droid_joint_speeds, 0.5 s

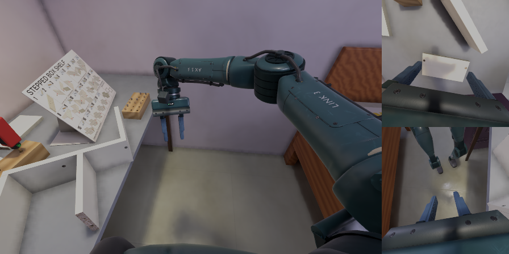R joints 90 19 -103 57 -63 97 -132, 503 -132 174, -45 10 -89, 20 98 1, 40. L joints 51 79 -52 100 -100 90 -30, 408 465 174, 2 6 -100, -76 -65 -5, 110. Torso joints 404. Base. Head -22 42. Camera 107 -31 578, 69 -28 -67, -37 -93 0

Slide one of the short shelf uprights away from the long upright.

[0.00, 0.00, 0.00, 0.00, 0.00, 0.00, 0.00, 0.64, -0.08, 0.12, -0.07, 0.00, -0.08, 0.09, -0.21, 0.00, 0.000, 0.000, 0.000, 0.000, 0.00, 0.00]
